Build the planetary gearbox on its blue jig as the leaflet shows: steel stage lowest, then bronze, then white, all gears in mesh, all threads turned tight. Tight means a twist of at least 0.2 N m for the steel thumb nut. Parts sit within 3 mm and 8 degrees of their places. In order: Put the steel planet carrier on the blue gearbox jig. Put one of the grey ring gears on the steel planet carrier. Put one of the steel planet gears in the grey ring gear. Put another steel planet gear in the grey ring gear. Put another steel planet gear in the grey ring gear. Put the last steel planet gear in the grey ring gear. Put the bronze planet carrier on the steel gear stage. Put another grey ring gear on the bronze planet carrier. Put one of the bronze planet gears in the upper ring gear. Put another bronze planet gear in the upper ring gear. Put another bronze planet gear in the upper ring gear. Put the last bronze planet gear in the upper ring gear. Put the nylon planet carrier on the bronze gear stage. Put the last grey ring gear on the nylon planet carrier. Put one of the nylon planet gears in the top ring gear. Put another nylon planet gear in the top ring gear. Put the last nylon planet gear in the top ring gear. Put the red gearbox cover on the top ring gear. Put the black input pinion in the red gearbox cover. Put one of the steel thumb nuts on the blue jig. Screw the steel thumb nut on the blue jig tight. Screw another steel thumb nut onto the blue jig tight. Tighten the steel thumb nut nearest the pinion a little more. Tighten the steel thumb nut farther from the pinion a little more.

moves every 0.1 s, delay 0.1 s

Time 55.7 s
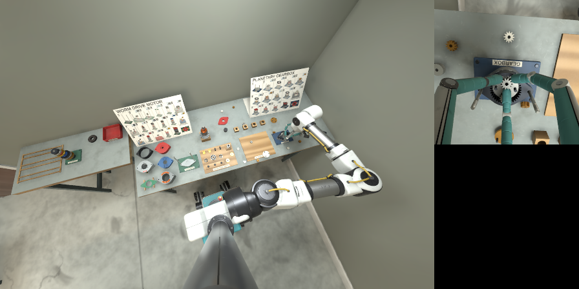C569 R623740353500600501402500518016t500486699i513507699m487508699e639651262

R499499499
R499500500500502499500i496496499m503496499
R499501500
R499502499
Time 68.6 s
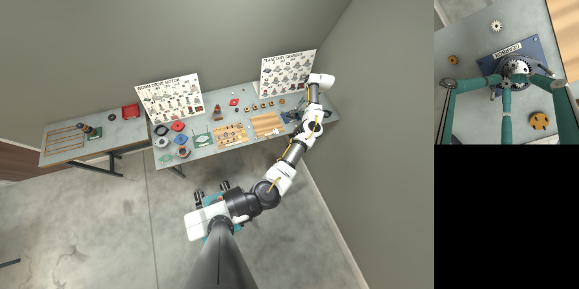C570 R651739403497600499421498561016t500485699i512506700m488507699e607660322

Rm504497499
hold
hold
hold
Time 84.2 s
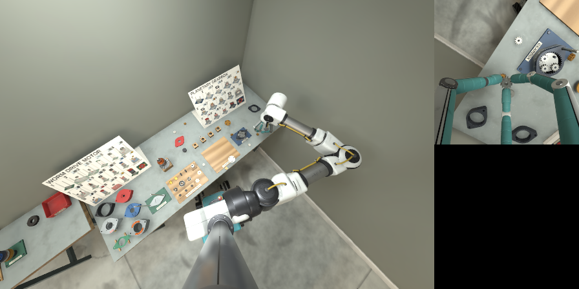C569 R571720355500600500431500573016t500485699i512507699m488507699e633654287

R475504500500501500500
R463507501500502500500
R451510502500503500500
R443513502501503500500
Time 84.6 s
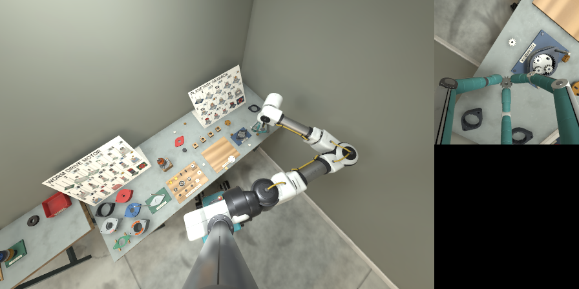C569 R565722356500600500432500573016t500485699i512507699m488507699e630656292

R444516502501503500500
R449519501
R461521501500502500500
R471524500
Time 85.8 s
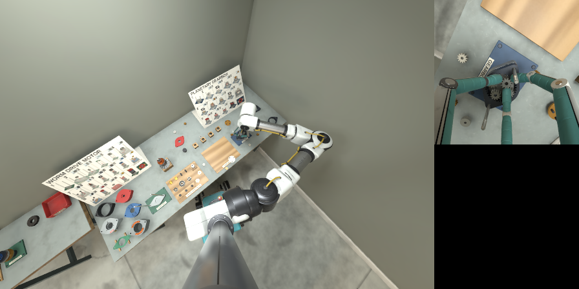C569 R541741357500600500435500576016t500485699i513506700m488507700e619667310

hold
R500500499501502501500
R501501499502503502500i494498498m504496498
R501503499
R501503499501502501500
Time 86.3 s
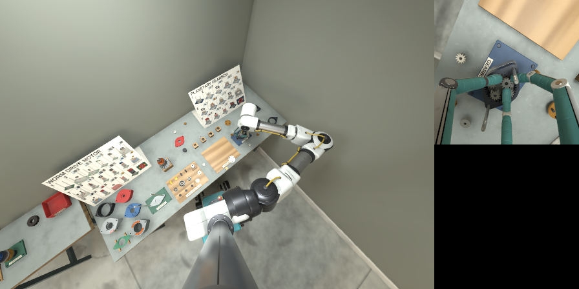C569 R541741357499600501436498577016t500485699i513507700m488507700e620666309

hold
Rt500503499i497498499m504498499
Rt500501500i499500500m501499500
Rt500499500i501501500m499500500
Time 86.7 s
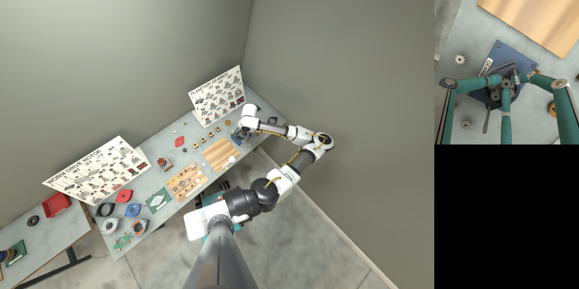C569 R541742358498600502437498578016t500485699i512506699m487507700e620666308

R499500499t500499500i501501500m499501500
Rt500498500i502502500m498501500
Rt500497500i503502500m497502500
Rt500496500m496502500
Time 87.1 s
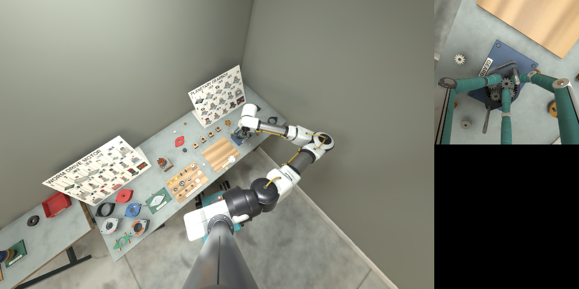C569 R541742358498600502438498578018t500484699i514508699m487507699e620666308

Rt500496500i503502500m496502500
Rt500496501i502502501
Rt500496501i502502501m497502501
Rt500495501
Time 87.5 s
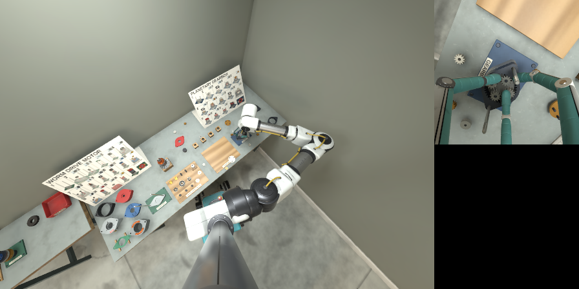C569 R541742358498600502438498578023t500483699i516509699m483509699e620667308

Rm499501501
Rt500498501
Rt500499501m500501500
Rt500503499i496497499m506497498
R499496499t500504499i495497499
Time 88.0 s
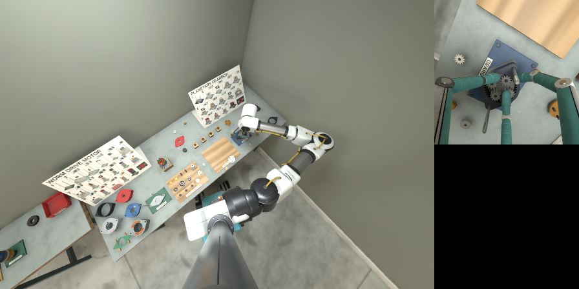C569 R541742358498600502437498578026t500480699i516510699m483510700e620666308

R499488500
R497479503
R494474506t500497501i505503501m495503502e496492506
R491475510i505503501
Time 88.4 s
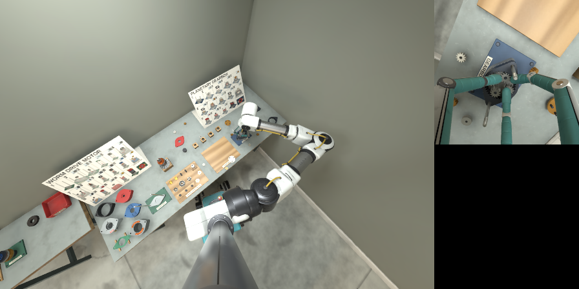C569 R541738358498600502437498578016t500484698i512507698m488507698e620666308

R487480516500499500500
R484487521500497499500t500496500i504502500m496502500
R481494525500495499500m497502500
R478501529500492499500t500495500i505503500m496503500
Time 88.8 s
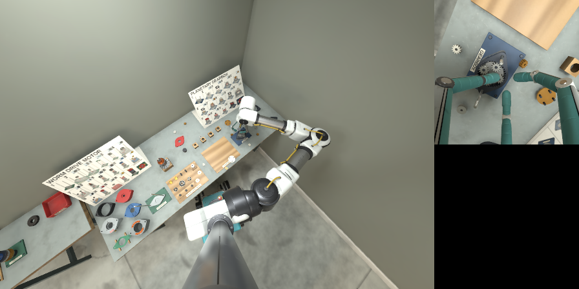C569 R537733364499600502436498577029t500479699i518510699m482510700e616665313

R475508534500490499500t500495500i505503500m495503500
R472514538500488499500t500495500
R469518543500487499500t500493500i506504500m493504500
R470520541500487499500t500496500i504502500m496502500e462511528
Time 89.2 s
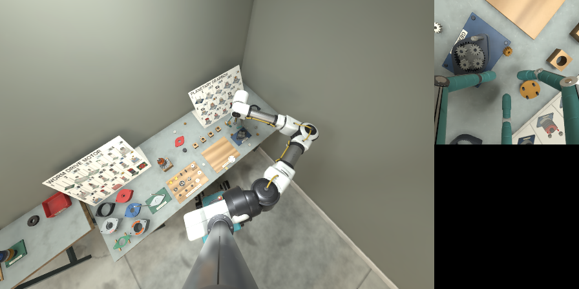C569 R529736375499600501428499570041t500473699i523513699m477513700e607668322

R473520537500488500500t500493500i506504500m494503500
R480518528500491500500i504502500
R486516518501494500500t500497500m497502500
R492512509
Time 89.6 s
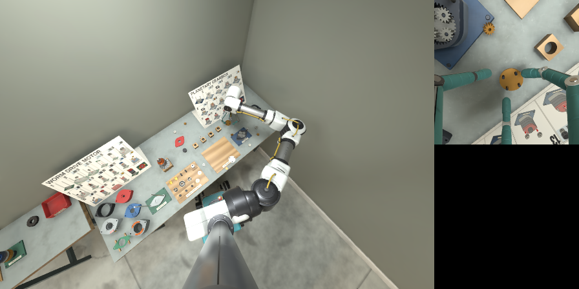C570 R522742386500600499420500560056t500465699i530517699m470517700e596671330

hold
R498502501
hold
hold
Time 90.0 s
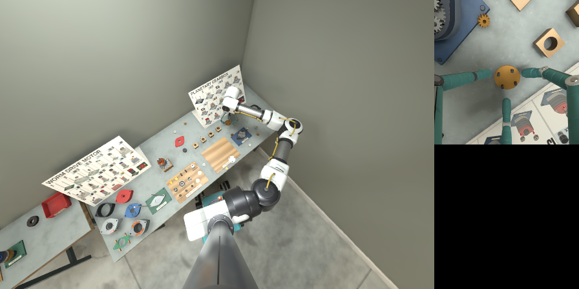C570 R521745388500600500419500559057t500465699i530517699m470517700e593673331

hold
R499507499
R499514499
R499519499
R499518499
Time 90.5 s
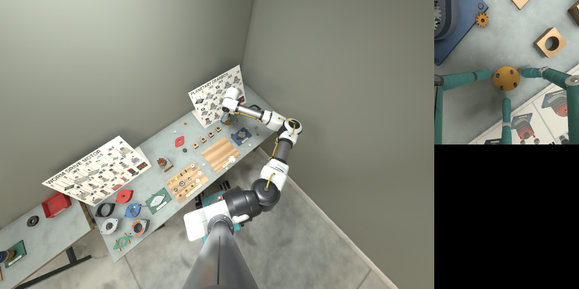C570 R520747388500600500419500559057t500465699i530517699m470517700e593674331

R499512499500500500500
hold
hold
hold
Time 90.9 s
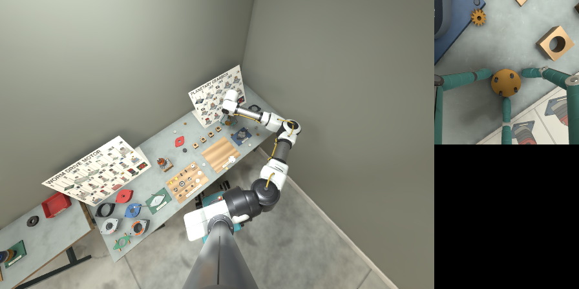C570 R520751388500600500419500559057t500465699i530517699m470517700e593676331

hold
Rt500502500i498499500m503498500
Rt500505500i496498500m505497500
hold
Rt500505500i496498500m505497500
Rt500505500i496498500m505497500
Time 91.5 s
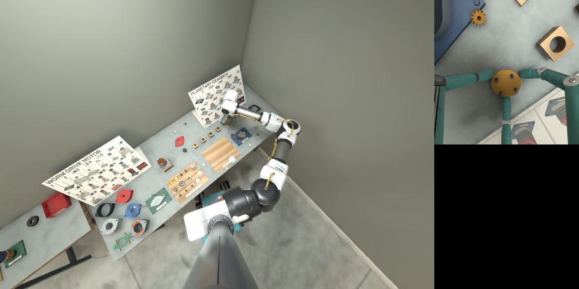C570 R520752388500600500419500559048t500469699i527516699m474515700e593676331

Rt500499500i496498500m501500500
Rt500503499i496497499m505497498
Rt500506499i493495498m507496498
hold
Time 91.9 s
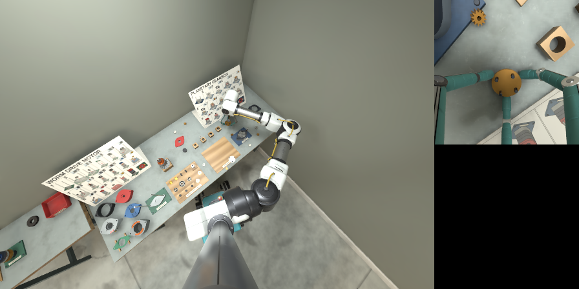C570 R520752388500600500419500559046t500470700i525515700m475514700e593676331

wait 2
Rt500507498i492494498m508494498
R500498498t500511497i488492496m512492496
R502493497i487491496m513491496
R504486493500502500500
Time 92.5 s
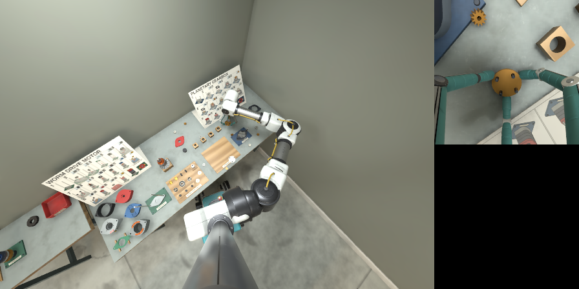C570 R520752388500600500419500559044t500471699i525515699m476514699e593676331

R511477486500507500500
R518471478500511500500
R525468470500515500500
R529468466500517500500
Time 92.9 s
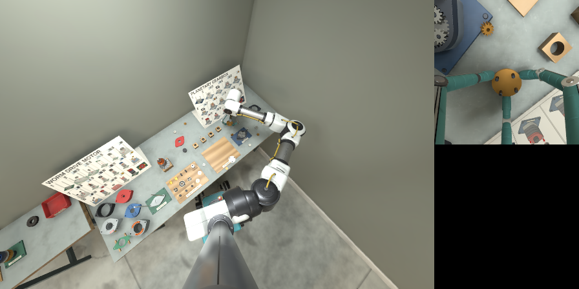C570 R524745383500600500424500565043t500472699i525515699m477513699e597674329

R531469463500518500500
R532471462500518500500
R532475462500518500500e536482469
R531479463500516500500e533482469
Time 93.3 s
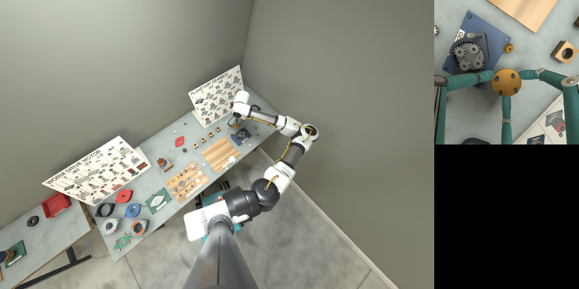C570 R534736372500600501438499578043t500472699i525515699m477513699e608669321

R527487467499512500500
R523496472499508500500
R517506479i487490496m512493497
R512514485
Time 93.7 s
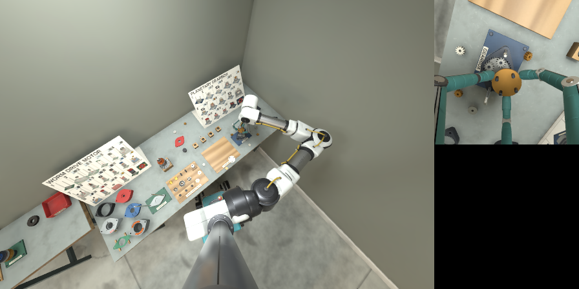C569 R542733363500600501448499586043t500472699i525515699m477513699e618664312

R506517490
R503518494
R501512497
hold
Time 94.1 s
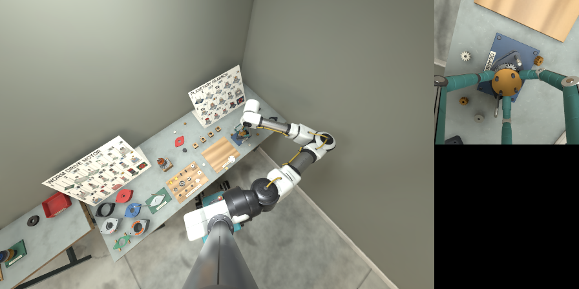C569 R545739360500600500449500586043t500472699i525515699m477514699e621665308

R499501499
hold
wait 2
R499500499
R499501499i487489495m512492496
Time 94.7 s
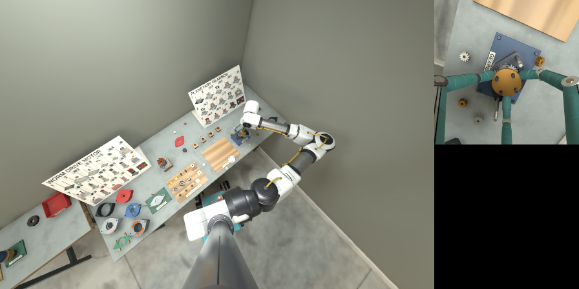C569 R545740360500600500449500586043t500472699i525515699m477514699e621665308

R500502499
R500503499
R500503499
R499503499500499500500
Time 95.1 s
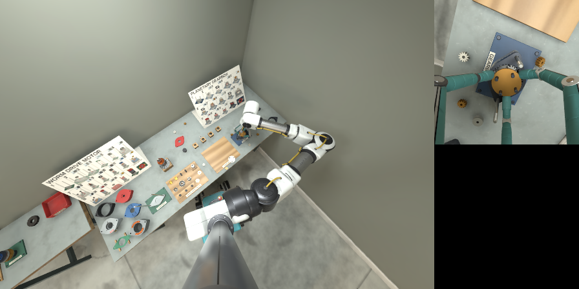C569 R545741360500600500449500586043t500471699i525514699m477513699e621665308

R499502499500494500500
R499500499500490500500i487490496m511492497
R499499499500486500500
R499499499500485500500t500509498i490493497m508494498
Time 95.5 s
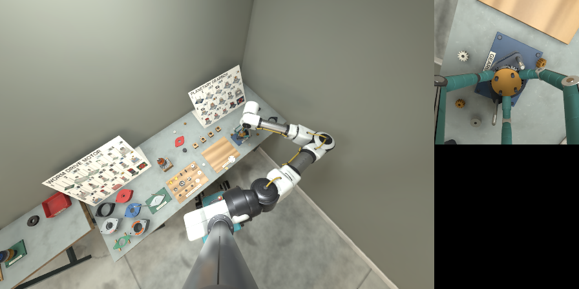C569 R545742360500600500445500584043t500471699i525514699m477513699e621666308

R499500499500488500500t500503499i497498499m503498499
Rt500499500i501500500m500501500
Rt500499500i501500500m499501500
Rt500498500i502501500m498501500
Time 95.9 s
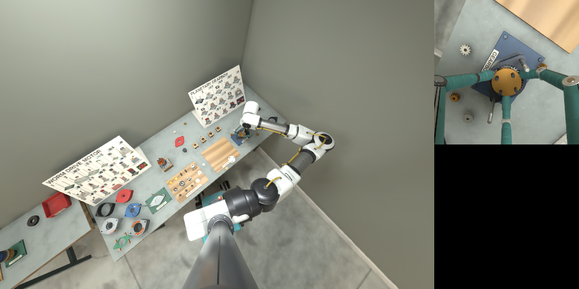C569 R545742360500600500434500575045t500470699i526514699m477513699e620666308

Rt500497500i502501500m497502500
Rt500496500i504502500m496502500
Rt500496500m496503500
Rt500496500i504502500
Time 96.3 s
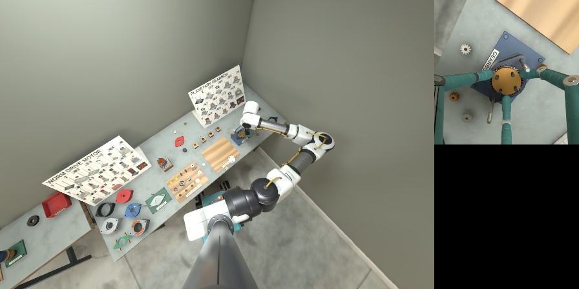C569 R545742360500600500434500575049t500468699i528515699m475514699e620666308

Rt500499500
Rt500501500m498501501
Ri502501501m498501501
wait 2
R500491500m498501501
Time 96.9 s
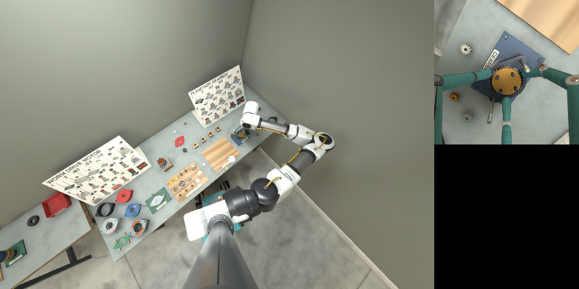C569 R545742360500600500434500575054t500466699i531517699m473516699e620666308

R501483502i500500501
R503477506i499500500
R505476510
R508478516i499500500
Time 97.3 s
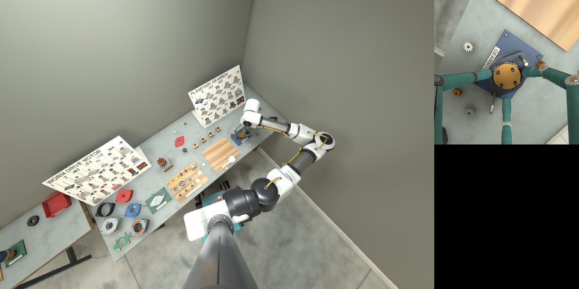C569 R545738361500600500434500575056t500466699i531517700m471517700e620665308

R511482522500499499500t500498501i501501500m498501500
R514486529
R517491534500497499500t500497500i502502500m497502500
R521497540501497499500t500497500i502502500m497502500
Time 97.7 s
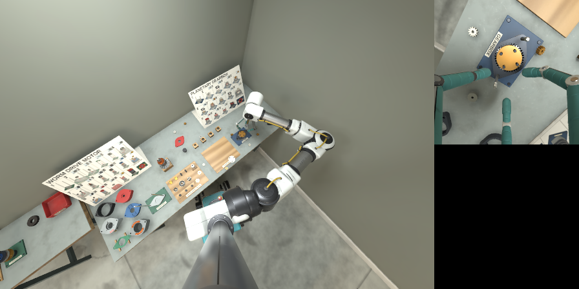C569 R549733368500600500433500575058t500464700i531517700m470517700e620664309

R524502545501496499500t500498500
R527507552502495499500t500496500i504502500m496502500e488501514
R529510557502495498500t500498500i503501500m498501500e485503516
R531512561502494498500t500495500i505503500m495503500
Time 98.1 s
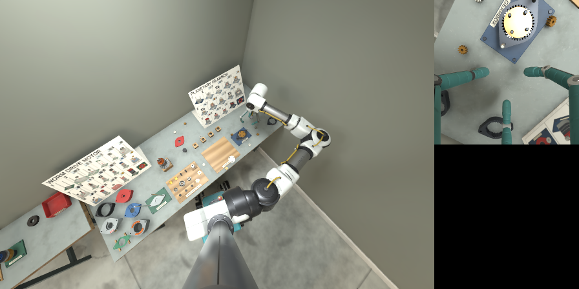C569 R557733384501600500430500571066t500460700i534520699m466520700e617665313

R532514562502494498500t500498500i502501500m498501500
R533515562502494498500t500494500i505503500m494503500
R532515560502494498500t500498500i502501500m498501500
R528515554502495498500t500495500i505503500m495503500
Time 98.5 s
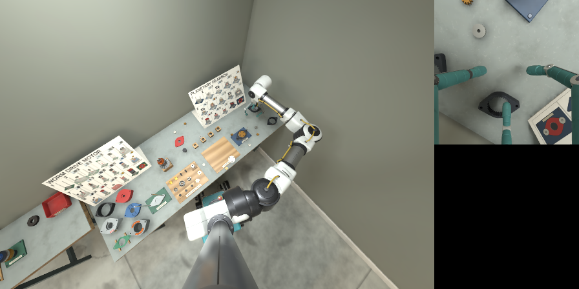C570 R568738404502600501425501567076t500455700i539522699m461522700e610667320

R523514545502496498500
R517514532t500497500
R511512520502498499500
R505509509
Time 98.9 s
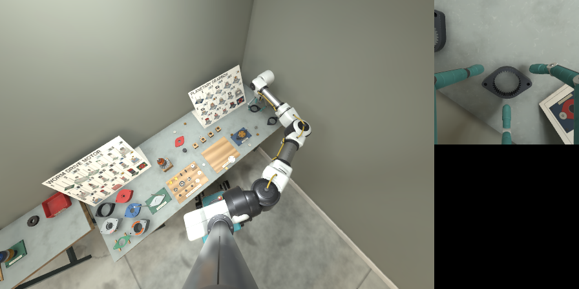C570 R575743418503600502423501563084t500452700i542524699m458524700e600669327

R502504503
hold
hold
hold
hold
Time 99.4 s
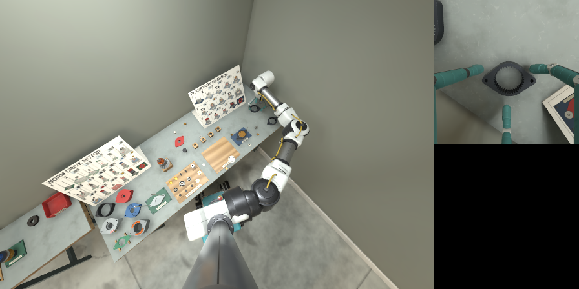C570 R576745420504600503422501563084t500451700i542524699m458524700e598670328

R498506500
R497514502
R497519502
R497518501
